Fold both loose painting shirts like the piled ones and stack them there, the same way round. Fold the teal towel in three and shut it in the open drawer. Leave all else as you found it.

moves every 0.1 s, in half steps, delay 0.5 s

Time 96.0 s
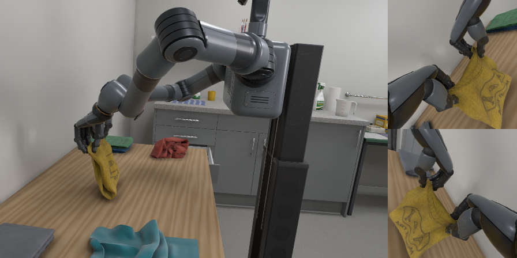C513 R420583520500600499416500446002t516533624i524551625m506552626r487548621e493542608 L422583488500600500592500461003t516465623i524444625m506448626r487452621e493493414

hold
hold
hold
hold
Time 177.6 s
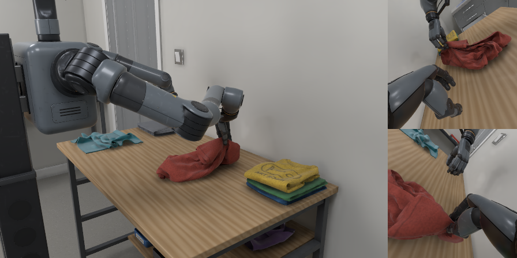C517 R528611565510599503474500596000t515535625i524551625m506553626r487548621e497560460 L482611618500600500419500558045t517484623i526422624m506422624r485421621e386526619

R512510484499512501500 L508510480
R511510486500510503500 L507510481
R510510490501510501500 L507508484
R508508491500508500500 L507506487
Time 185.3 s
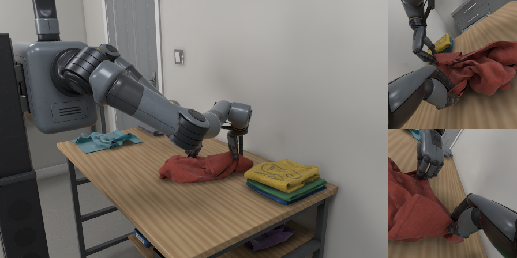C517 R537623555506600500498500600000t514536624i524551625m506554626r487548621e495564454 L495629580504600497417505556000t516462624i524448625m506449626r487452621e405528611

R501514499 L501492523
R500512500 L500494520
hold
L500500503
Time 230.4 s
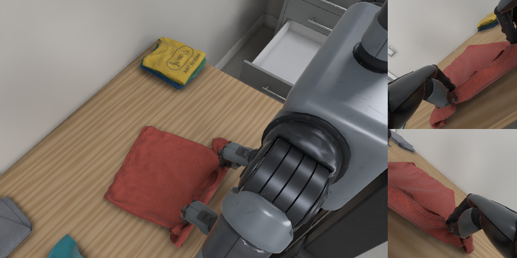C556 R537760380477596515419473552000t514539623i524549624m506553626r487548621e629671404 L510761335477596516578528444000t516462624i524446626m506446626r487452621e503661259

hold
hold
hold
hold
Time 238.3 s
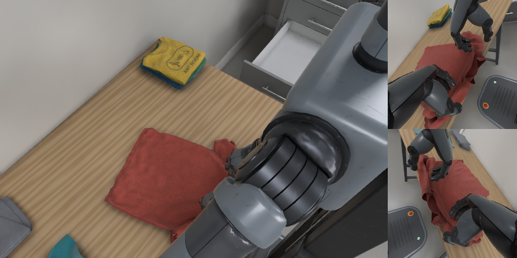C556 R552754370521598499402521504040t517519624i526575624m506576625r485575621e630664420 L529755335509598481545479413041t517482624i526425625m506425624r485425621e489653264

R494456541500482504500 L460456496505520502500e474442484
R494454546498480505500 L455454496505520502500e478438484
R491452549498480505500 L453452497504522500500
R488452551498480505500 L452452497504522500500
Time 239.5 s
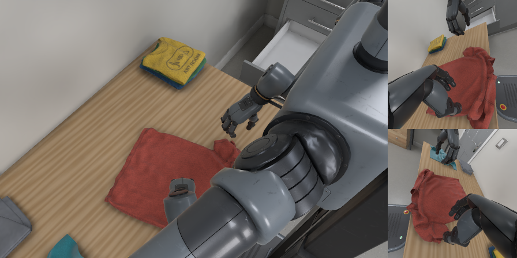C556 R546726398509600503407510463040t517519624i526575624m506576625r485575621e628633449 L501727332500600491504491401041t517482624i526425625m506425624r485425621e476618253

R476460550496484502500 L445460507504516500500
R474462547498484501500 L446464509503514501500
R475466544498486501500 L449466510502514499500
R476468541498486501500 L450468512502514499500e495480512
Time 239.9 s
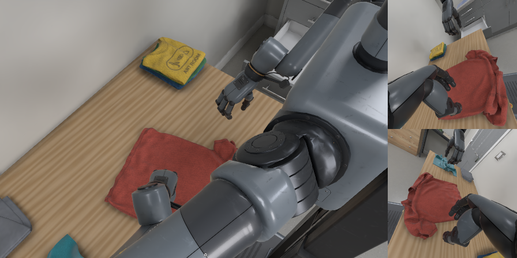C556 R541716409505600503413505450040t517519624i526575624m506576625r485575621e623616456 L489717334499600494490494401041t517482624i526425625m506425624r485425621e476605252

R477470539496488502500 L454472510502512499500e499494503
R479472533496488502500 L459476507502510499500e499498503
R481476530498488501500e481480503 L464478509502510499500e499500503
R483478524498490501500 L469482509502510499500e498504501
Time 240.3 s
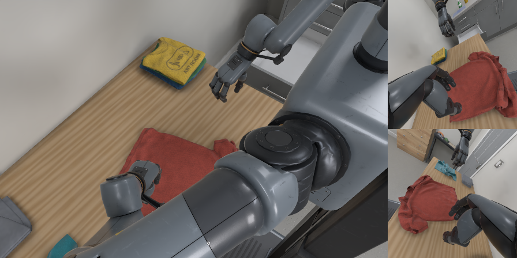C556 R536708420502600502420503440040t517519624i526575624m506576625r485575621e618603458 L477708336499600497478497402041t517482624i526425625m506425624r485425621e474595255

R488486515 L480488505
hold
hold
hold
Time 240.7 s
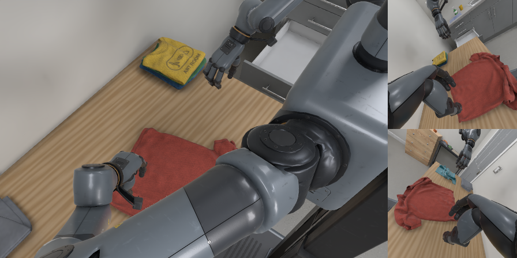C556 R530702429500600501425500434040t517519624i526575624m506576625r485575621e613595459 L467702338500600499469499405041t517482624i526425625m506425624r485425621e474592257

hold
hold
R500506500 L500506500
R500518500e500518500 L500518500e500518500
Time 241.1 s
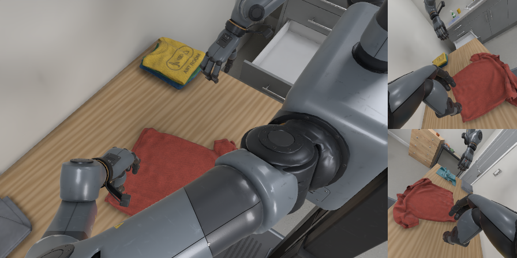C556 R528699432500600500427500431040t517519624i526575624m506576625r485575621e611593459 L464700339500600500466500406041t517482624i526425625m506425624r485425621e474592257

R500530500e502532499 L500530500e502532499
R500540500e502544499 L500540500e502542499
R500548500e498548501 L498548501e500548500
R500556500e495552503 L500556500e496552502
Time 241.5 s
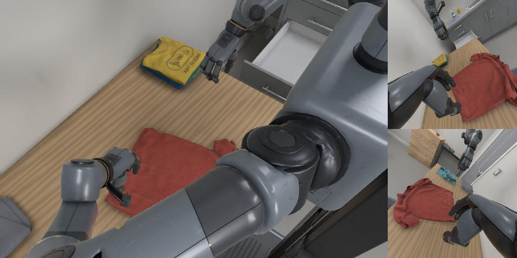C556 R528700432500600500427500431040t517519624i526575624m506576625r485575621e611593459 L464700339500600500466500406041t517482624i526425625m506425624r485425621e474592257

R500550500e495546503 L500550500e496546502
R501538502e498536501 L500538500e498536501
R502528499e500530500 L500528500e502530499
R502530499e500532500 L502530499e502530499
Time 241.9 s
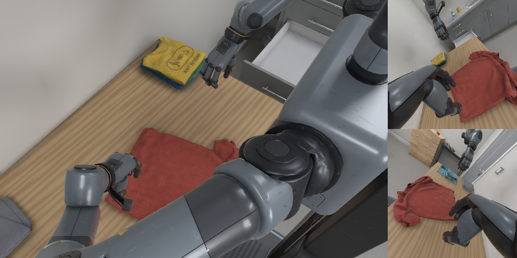C556 R528706432500600500427500431040t517519624i526575624m506576625r485575621e611599459 L464706339500600500466500406041t517482624i526425625m506425624r485425621e474599257

R502534499e500534500 L500534500e500534500
R500534500e500536500 L500534500e500534500
R498534501e500534500 L500534500e500534500
R500534500e500534500 L500534500e500534500
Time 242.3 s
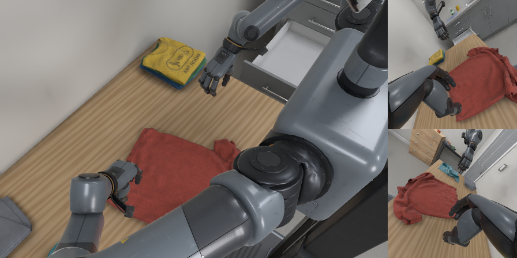C556 R528717432500600500427500431040t517519624i526575624m506576625r485575621e610609460 L464717339500600500466500406041t517482624i526425625m506425624r485425621e473608258

R502534499e500534500 L500534500e500534500
R502532499e500534500 L500532500e500532500
R500530500e500532500 L500530500e502530499
R500536500e500536500 L500536500e500536500
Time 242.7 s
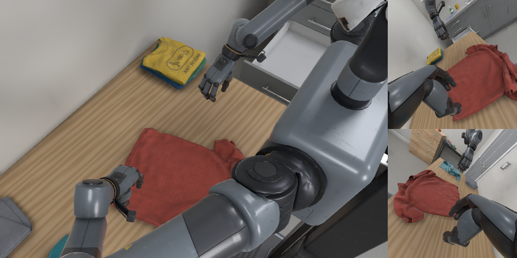C556 R528724432500600500427500431040t517519624i526575624m506576625r485575621e610616460 L464725339500600500466500406041t517482624i526425625m506425624r485425621e473616258

R500536500e500538500 L500538500e500538500
R500534500e500536500 L500536500e502536499
R500532500e502536499 L500530500e504534498
R500526500e505534497 L500524500e504530496
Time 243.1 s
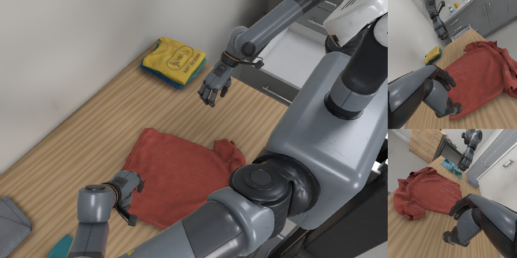C556 R528732431500600500427500431040t517519624i526575624m506576625r485575621e610623460 L464732339500600500466500406041t517482624i526425625m506425624r485425621e473623258

R500512500e504520498 L500514500
hold
hold
hold
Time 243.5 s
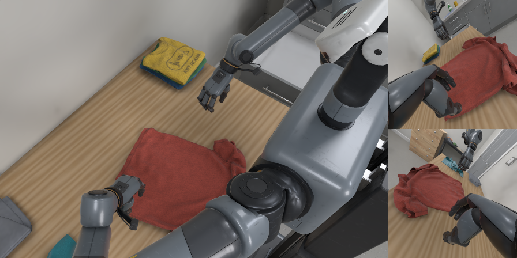C556 R528739431500600500427500431040t517519624i526575624m506576625r485575621e610631460 L464740339500600500466500406041t517482624i526425625m506425624r485425621e473631258

R500502500
hold
R491500500500498500500t500502500m500499500r500498500 L498502501t500497500i500501500r500502500
R474500497500496500500t500509499i500496500m500497500 L494506505503500501500t500490499i500505500m500502500
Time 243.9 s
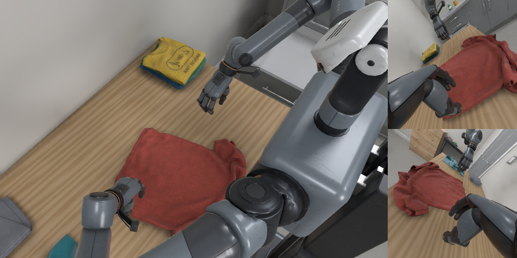C556 R528742432500600500427500431040t517519624i526575624m506576625r485575621e611636459 L464742339500600500466500406041t517482624i526425625m506425624r485425621e474635257

R458502497501496502500t500502500i500499500m500499500 L488510508t500497500i500501500m500501500
R448502495501494502500t500508498i500495499m500497499 L487514509t501491498i500506499m500504500
R444502495501494502500t500497500i500501500m500499500 L485514510501500502500t500504500i500499500m500501500
R440504492500494504500 L483514511
R437504491500492504500i500502501m500501500 L481514512503500501500
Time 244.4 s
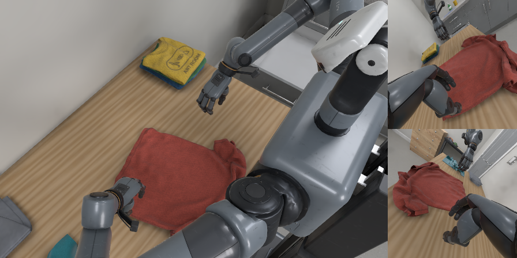C556 R527742431500600500428500431039t517520624i526575624m506575625r485574621e610636460 L464742339500600500466500406039t517480624i526426625m506425624r485426621e473635257

R435506490502492504500 L482516513
R431508488502492504500e437516500 L480518514504500503500
R430508486502492504500 L479518515
R430508486502492504500 L479518513503500501500
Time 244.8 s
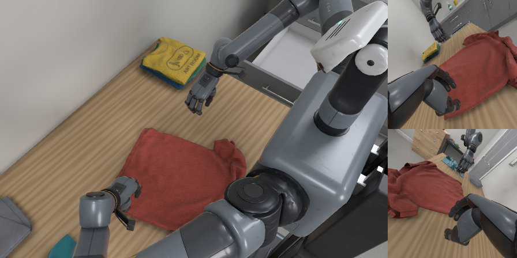C556 R515742430498600500431499428032t517524623i526572624m506572624r485573621e601639462 L460745341499600501466501406031t517476623i526429624m506427624r485427621e472637259

R435510486500492504500 L479516515504500503500
R436514485501492506500 L480516514
R438516484501492506500 L480516514503502501500
R442522482500492504500 L482518513503502501500
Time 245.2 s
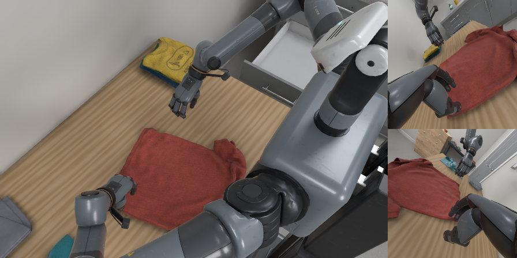C556 R500744427496600501436498423036t517521623i526573625m506573624r485573621e589644462 L456749344498600503466502406036t517479623i526427625m506427624r485427621e469641262

R447528484502494504500e450528481 L481516512504500503500
R450530485502496504500 L483514511
R456532484502496504500 L485512510
R463530485500496504500 L488512511501500502500
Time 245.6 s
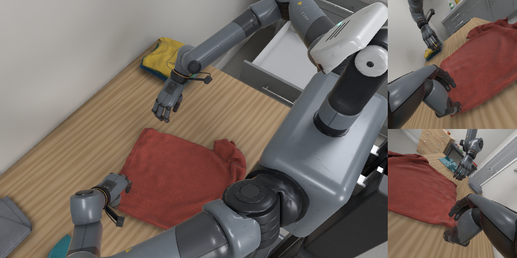C556 R486747424493600501441496420036t517521623i526573625m506573624r485573621e576650460 L451752347497600505466504406036t517479623i526427625m506427624r485427621e468645265

R468528489500496504500 L488510508
R478520491 L492508506503500501500
R488508495
R497500499
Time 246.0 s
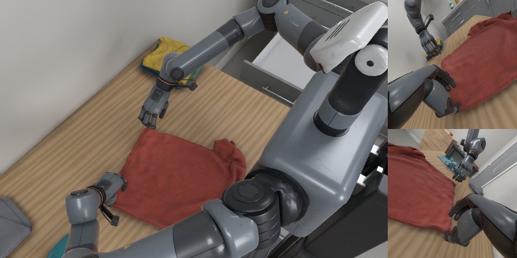C556 R474753420491600501444496417036t517521623i526573625m506573624r485573621e565657456 L447756350496600507465505406036t517479623i526427625m506427624r485427621e466649268

hold
hold
R500500500
hold
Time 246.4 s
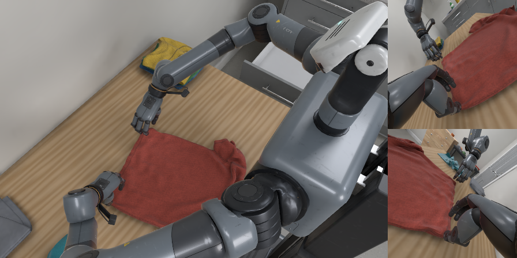C556 R468758417489599501446495416036t517521623i526573625m506573624r485573621e559664451 L445758352496600508465506407036t517479623i526427625m506427624r485427621e465652270

R499504498 L500504500
R499508498 L501508502
R497512499 L502512504
R497514499 L502514504
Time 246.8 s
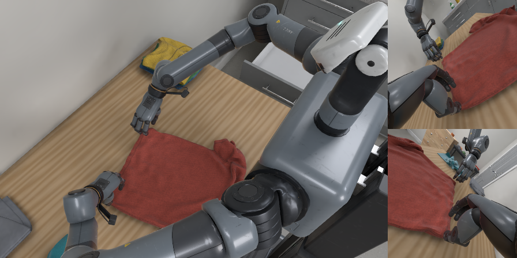C556 R468758417488599501446495416036t517521623i526573625m506573624r485573621e559664451 L445758352495600508465506407036t517479623i526427625m506427624r485427621e465652270

R499518498500498500500 L500516504
R499518498 L499516503
R499518498 L501518502
R499518498 L501518502
R499520498 L501518502
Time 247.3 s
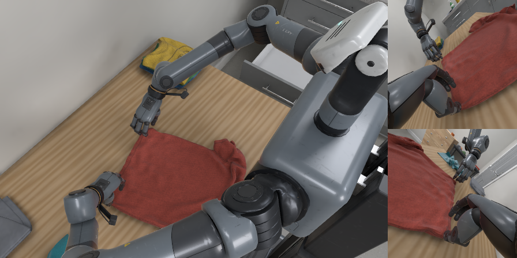C556 R468759417488599501446495416036t517521623i526573625m506573624r485573621e558666451 L445759352495600508465506406036t517479623i526427625m506427624r485427621e465654270

R500518500e492506493 L500518500
R501516502 L500516500
R500514500 L500514500
R500514500 L502512499
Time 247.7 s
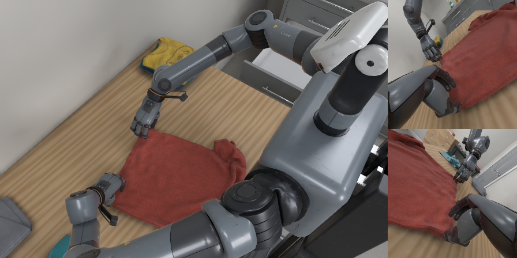C556 R467764417489599501447495416036t517521623i526573625m506573624r485573621e558669449 L445763352496600508465506407036t517479623i526427625m506427624r485427621e465657271

R500510500 L502510499
R500506500 L500510500
hold
hold
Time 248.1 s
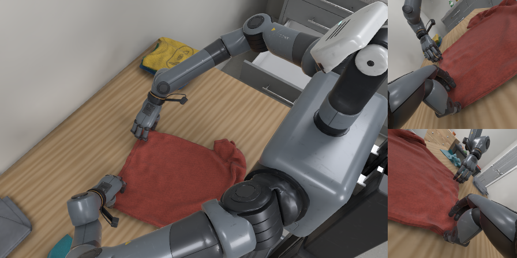C556 R467768417488599501447495416036t517521623i526573625m506573624r485573621e556671447 L445767353496600508465506406036t517479623i526427625m506427624r485427621e465660273

Rt500502500i500496499m500498500r500497500 Lt500498501i500503500m500502500r500503500
R499506498t500505500i499494499m500496500r500495500 L501508502t500496500i500505500m500504500r500505500
Ri500495500m500496500 Lm500504500r500505500
Ri500497500m500496500r500495500 L502510504t500495500i500505500m500504500r500505500
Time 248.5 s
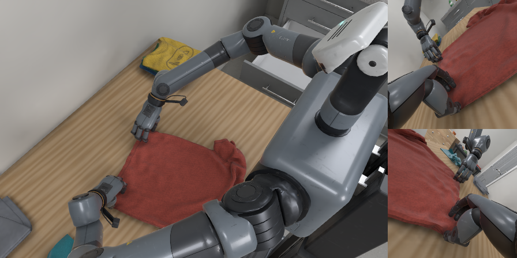C556 R467769417488599501447495416036t517521623i526573625m506573624r485573621e556672446 L445768353495600508465506406036t516480623i526427625m506427624r485427621e465661273

R496506497t501504500i500496500m500496500r500495500 Li500505500m500504500r500505500
Rt501504500i500496500m500496500r500495500 L502510504i500505500m500504500r500505500
Rt500505500i500496500m500496500r500495500 L502510504t501494500i500505500m500504500r500505500
R498508496t500505500i500496500m500496500r500495500 L502510504t501493500i500505500m500504500r500505500
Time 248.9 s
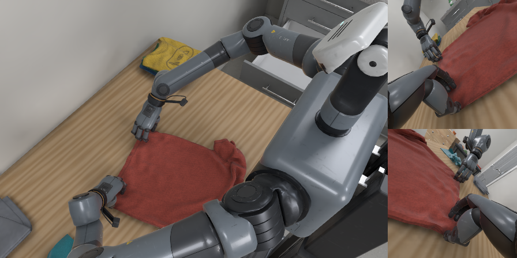C556 R467769416488599501447495416031t516522623i526569624m506571624r485569621e556672446 L445768353495600507465505406033t516479624i526431625m506430624r485430621e465661273

Rt500505500i500496500m500495500r500495500 L503510505t501493500i499505500m500504500r500505500
R498508496t501506500i500495500m500495500r500495500 Lt501492500i499506500m500504501r500506500
Rt501507500i500495500m500495500r500495500 L502510504t501492499i499506499m500504500r501506500
R496508497t501507500i500495500m500495500r500495500 L502510504t501491499i499506500m500505500r501506500
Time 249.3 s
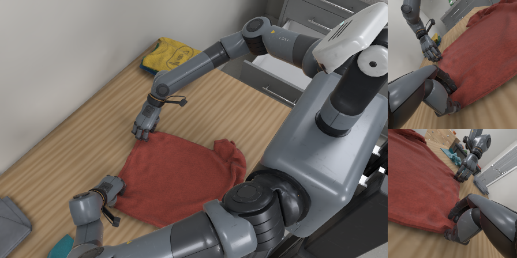C556 R467769416488599501447495416024t516525624i525565624m506566624r486563621e555672446 L445768353495600507465505406027t516478624i525436625m506434624r486436621e465661273

Rt501507500i499494500m500495500r500495500 Lt501491500i499506500m500506500r501506500
R498508496t501508499i499494500m500495500r500495500 L502510504t501493500i499506500m500505500r501506500
Rt501509499i499494500m500495500r500495500 Lt501493500i499506499m500506500
R499508498t501508499i499493499m500495500r500496500 L500510500t501490499m500506500
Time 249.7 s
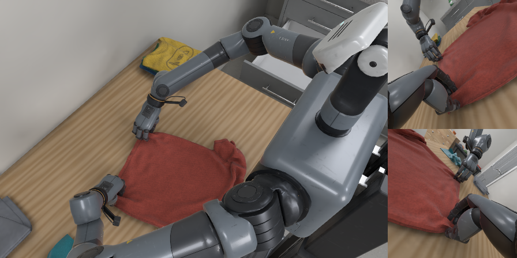C556 R467769416488599501447495416017t516527624i525561625m506561624r486558621e555672446 L445768354495600507465505406019t516475624i525441625m506439625r486442621e465661274

Rt500507500i499494499m500494500 Lt501490499m500506500
R501508502t501510497i499493498m500497498 L501510502t502487496i500505498m500503498
Rt503527489i499484493m500492495 Lt504471489i499515493m500508495
Rt506541479i498475488m500487493 Lt507458479i498524488m500513492
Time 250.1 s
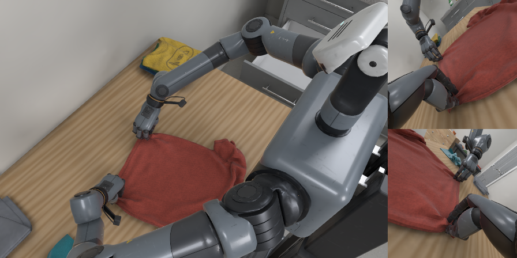C556 R466769415488599501447495416004t516534624i524554625m506554625r487551621e555672446 L446768354495600508465505406005t515469625i524448625m506446625r487451622e465661274

Rt507545475i498473486m500485493 L500510500t508455475i498527486m500515492
Rm500486492 Lt508455475
hold
R501502502m500485492 L497506499
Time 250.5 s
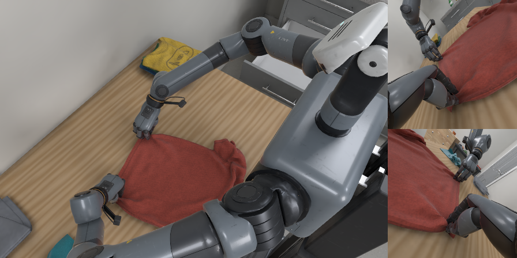C556 R466769415488599501447495416000t516536625i524551625m506552625r487548621e555672446 L446768354495600508465506406000t515466625i524450625m506449625r487452621e465661274

R501492502499502498500 L497496499499502498500
R499482503498502496500 L499486498
R501472502498502496500 L499478498499502498500
R504466500498502496500 L500472496498502496500
R505466502498504496500 L500466496498504496500
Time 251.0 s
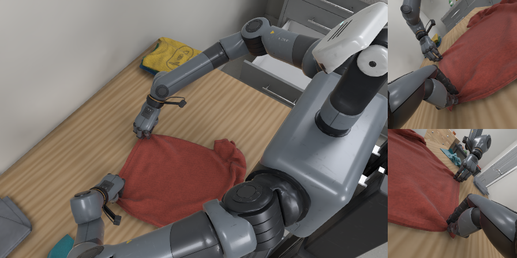C556 R466769415488599501447495416000t514538624i524549624m506552625r487548621e555673446 L446768355495600508465506406000t515465624i524451625m506449625r487452621e465661274

R507466501497504495500 L499464498499504498500
R507464501e506470512 L500464500499504498500
R510464502496502497500e509468513 L502464499498504496500
R513462503496502497500 L503464496
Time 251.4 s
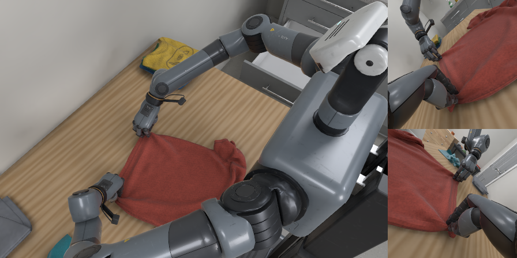C556 R466766415490600500446495416000t513540623i524548624m506553626r487548621e556670447 L445766354496600507464506407000t514464624i524451625m506448626r487452621e465659274

R518466500497502495500 L503466496498502496500
R518466500498502496500 L503466496
R519470502498502496500 L504468496499502498500
R519472502 L505470497499504498500
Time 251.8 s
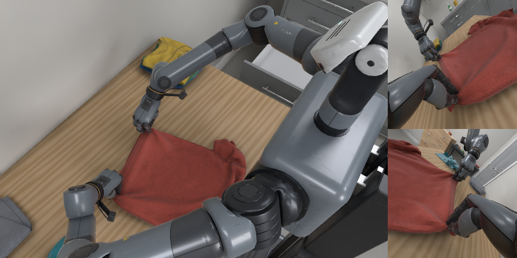C556 R468758415493600499444495418000t513540623i524548624m506553626r487548621e557664450 L446758354498600507462506408000t514463624i524451625m506448626r487452621e464653273

R521476501499502498500 L505474497
R518480500 L505478497499502498500
R512486501497502499500 L504484498
R504494500
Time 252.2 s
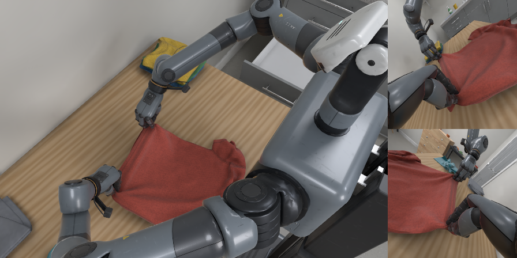C556 R471751415495600497442495418000t513540623i524548624m506553626r487548621e560658453 L446751353500600506460505408000t514463624i524451625m506448626r487452621e464647272

L499500498
R500500500t510537478
hold
hold
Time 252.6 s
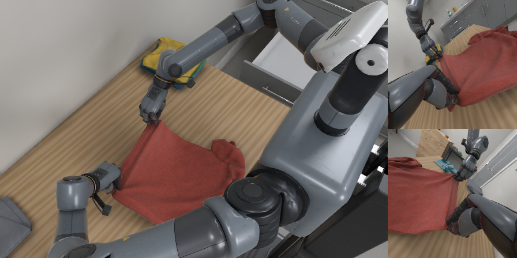C556 R475745416496600496441495419000t513541623i524548624m506553626r487548621e564654456 L447745353501600505459505409000t514463624i524451625m506448626r487452621e465643270

hold
hold
hold
R505488497 L503488501499502498500
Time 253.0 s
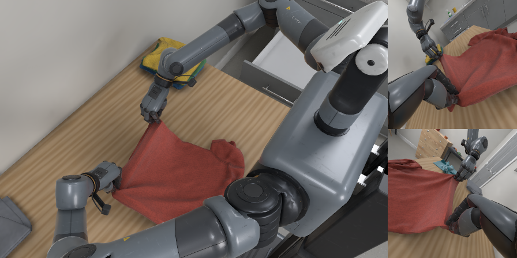C556 R476744416497600495441494420000t512543622i523547624m506553627r487548621e565653456 L448744352502600505459506409000t514463624i524451624m506448626r487452621e465643270

R512478496499500498500 L507476501
R514470497e510472506 L510470502
R517468498499500498500 L510468502499502498500e504474498
R518464495 L511464504
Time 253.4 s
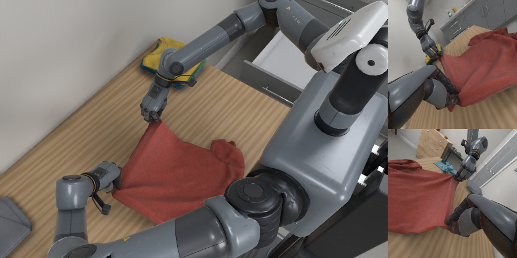C556 R476744416497600495441494420000t512543622i523547624m506553627r487548621e565653456 L448744352502600505459506409000t514463624i524451624m506448626r487452621e465643270

R521464496498500496500 L511462504498502496500
R521462496 L514462502498504496500
R522458495498500496500 L514458502498504496500
R522454495 L514456502
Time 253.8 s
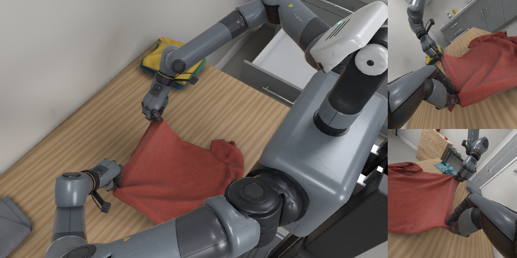C556 R478740415497600495441494420000t512543622i523546624m506553627r487548621e567650457 L449740353503600505458506409000t514463624i524451624m506448626r487452621e466640269

R525454496496500497500 L515454504498504496500
R525454496 L517452503
R525452496498500496500 L518452504498504496500
R527450495498500496500e525468501 L517450503498504496500
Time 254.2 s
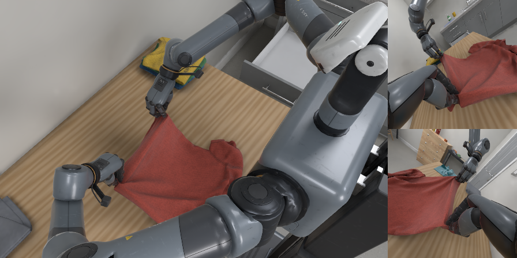C556 R482732415499600494441495420000t512543622i523546624m506553627r487548621e571644459 L451732353505600504456506410000t514463624i524451624m506448626r487452621e467635268

R527450495498500496500 L517448503498504496500
R527450495496500496500 L519450502496504497500
R528450497495498494500 L520450504496502496500
R526450498496498493500 L520452504496502493500
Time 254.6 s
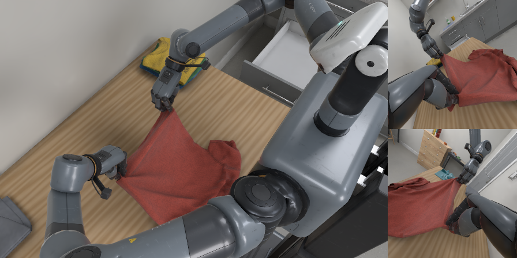C556 R487723414500600493441494420000t512543622i523546624m506554627r487548621e578639460 L454723354507600503454506411000t514463624i524451624m506448626r487452621e469630266

R526452498497500495500 L520452504496502493500
R525454496496500496500 L519454502497502495500
R525454496495500494500 L519454502497502495500
R526456498 L519458502497502495500
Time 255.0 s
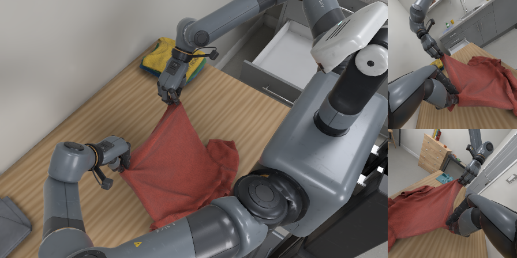C556 R493711413503600491440495420000t512543622i523546624m506553627r487548621e584633461 L459711355509600501452505412000t514463624i524451624m506448626r487452621e471626264

R524458499497500495500e520482495 L517458503497502495500
R521460498496500496500e517480494 L517460503497502495500
R520462499496498496500 L516464501496502496500
R520466499497500495500 L516468501496502496500
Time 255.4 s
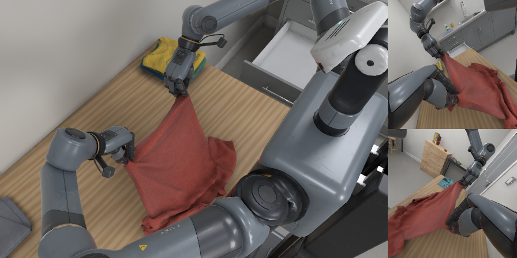C556 R498702413506599489441495420000t512543622i523546624m506553627r487548621e591629461 L463701355513599499451505413000t514463624i524451624m506448626r487452621e473623262

R518470500497500495500 L514470502498502496500
R516472501 L513472503498502496500
R513474500496500497500 L512474501498500496500
R509486500 L506486499
